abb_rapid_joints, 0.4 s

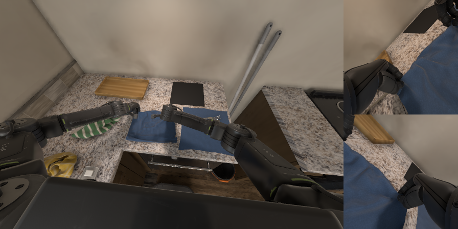R joints 52 6 -81 78 12 -72 75, 544 74 944, 7 0 -100, 100 6 7, 0, tips 11 42 100, 14 50 105, 2 48 104, -11 44 102, -23 45 92. L joints 53 59 -84 99 28 -39 59, 540 271 944, 8 0 -100, -99 14 -8, 0, tips 10 -40 101, 18 -46 105, 2 -48 105, -11 -42 103, -23 -44 91. Torso joints 881. Base. Head 6 54. Camera 128 10 1541, 58 6 -81, 10 -100 0
T_ROB_R: MoveAbsJ [51.8,5.6,-81.2,77.9,12.3,-72.4,75.3], vmax, fine, tool0;
T_ROB_R: g_MoveTo 0.0;
T_ROB_R: Set_thumb [10.8,42.0,100.3];
T_ROB_R: Set_index [14.3,50.3,105.1];
T_ROB_R: Set_middle [2.2,47.6,104.2];
T_ROB_R: Set_ring [-10.8,43.8,102.3];
T_ROB_R: Set_little [-23.4,45.2,92.1];
T_ROB_L: MoveAbsJ [53.1,59.3,-83.7,99.1,28.4,-38.9,59.0], vmax, fine, tool0;
T_ROB_L: g_MoveTo 0.0;
T_ROB_L: Set_thumb [9.7,-40.3,101.2];
T_ROB_L: Set_index [17.8,-45.6,104.7];
T_ROB_L: Set_middle [2.5,-47.8,104.6];
T_ROB_L: Set_ring [-10.5,-42.1,102.6];
T_ROB_L: Set_little [-23.0,-43.7,91.4];
Set_torso [880.8];
Set_base [0.0,0.0,0.0];
Set_head [5.7,54.3];

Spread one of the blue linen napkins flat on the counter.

T_ROB_R: MoveAbsJ [53.5,9.3,-80.8,88.9,8.7,-78.2,76.9], vmax, fine, tool0;
T_ROB_R: Set_thumb [16.6,64.5,86.2];
T_ROB_R: Set_index [17.0,30.6,96.6];
T_ROB_R: Set_middle [3.7,38.0,100.2];
T_ROB_R: Set_ring [-10.8,42.9,102.3];
T_ROB_R: Set_little [-23.4,44.1,92.1];
T_ROB_L: MoveAbsJ [53.0,64.7,-80.0,107.7,24.1,-41.0,63.0], vmax, fine, tool0;
T_ROB_L: Set_thumb [17.4,-65.2,85.9];
T_ROB_L: Set_index [16.3,-27.7,95.6];
T_ROB_L: Set_middle [3.6,-38.7,100.4];
T_ROB_L: Set_little [-22.8,-44.3,91.4];
Set_base [0.1,0.0,0.0];
